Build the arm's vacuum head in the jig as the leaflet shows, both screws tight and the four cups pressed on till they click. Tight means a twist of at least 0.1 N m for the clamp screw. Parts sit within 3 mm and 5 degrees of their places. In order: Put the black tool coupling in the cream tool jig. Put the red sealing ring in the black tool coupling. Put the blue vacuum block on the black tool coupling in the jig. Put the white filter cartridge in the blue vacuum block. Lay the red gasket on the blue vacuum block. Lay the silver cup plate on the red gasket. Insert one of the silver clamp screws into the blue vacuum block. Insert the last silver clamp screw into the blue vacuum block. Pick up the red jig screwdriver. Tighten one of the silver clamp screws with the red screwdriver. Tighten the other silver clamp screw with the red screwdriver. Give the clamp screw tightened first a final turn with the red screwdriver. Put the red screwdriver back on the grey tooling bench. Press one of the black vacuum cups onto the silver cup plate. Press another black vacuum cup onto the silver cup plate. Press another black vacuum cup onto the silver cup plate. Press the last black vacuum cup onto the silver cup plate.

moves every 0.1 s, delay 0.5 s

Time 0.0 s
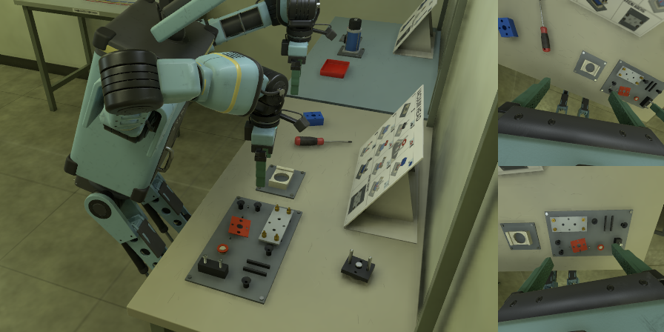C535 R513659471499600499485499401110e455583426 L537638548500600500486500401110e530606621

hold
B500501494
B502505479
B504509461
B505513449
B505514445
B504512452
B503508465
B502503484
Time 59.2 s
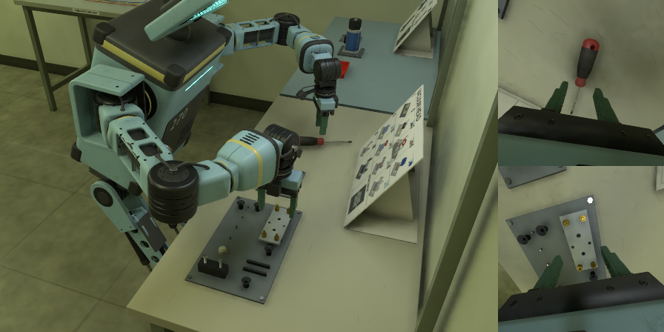C535 R523698480500600500594500465073e468639424 L565700591501600499490501599048e536637661

R500512500
R500506500
hold
hold
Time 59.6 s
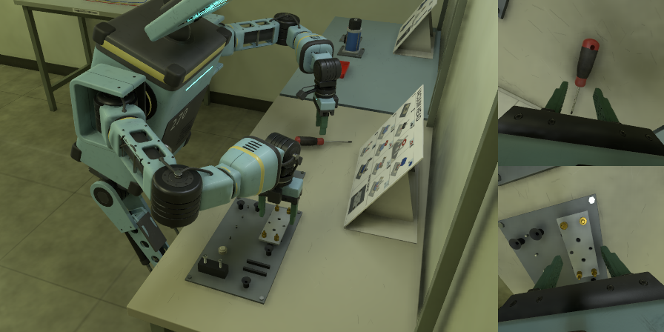C535 R523707480499600500594501467073e469643426 L565700591501600499490501600048e536637661

R500500500499500500460
R500500500499500500460
R500500500500500500460
R500500500500500500460
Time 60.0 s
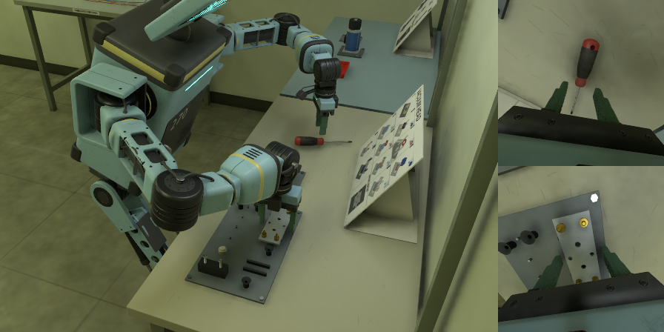C535 R523711480499600500594501467073e469645426 L565700591501600499490501600048e536637661

R500500500500500500490
R500500500500500500490
R500500500500500500490
hold
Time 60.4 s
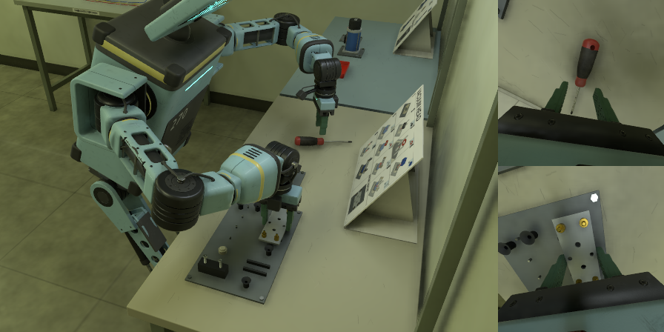C535 R523711480499600500594501467056e469645426 L565700591501600499490501600048e536637661

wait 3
R500490500
R500479501
R501467506e503482500
R502461512501500500500e507480503
R504464525e516483510
R505474537500501500500e525489517
R507483545e531493523
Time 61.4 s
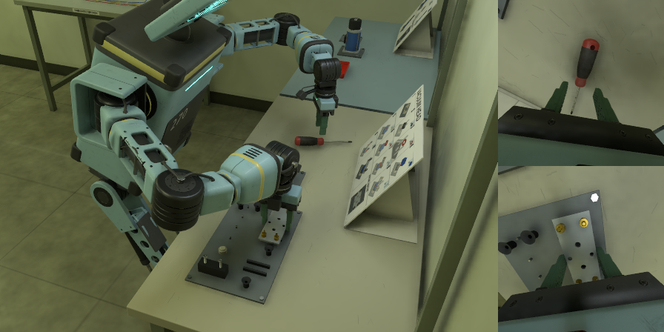C535 R524708480499600499594500467056e470643426 L565700591500600500490501600048e536637661

R506491547e532496527
R507494548e531497530
R507495549501500500500e530498533
R507496549501501500500e528499534
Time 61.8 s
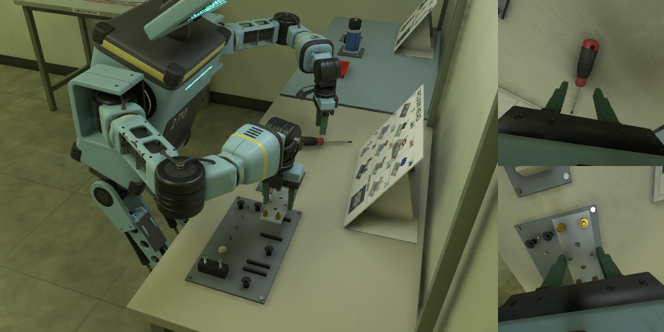C535 R524693488500600500594500467056e476636430 L565700591501600500490501599048e536637661

R506497548e526499535
R506500546e523500535
R506506540e518503532
R504511525
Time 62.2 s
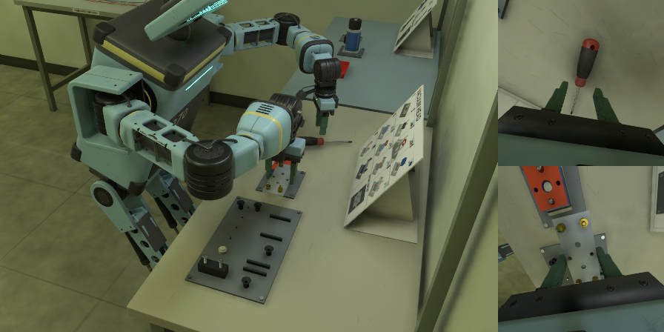C535 R527689509500600500594500466056e490634444 L565700591501600499490501600048e536636661

R501514511
R500510502
hold
hold
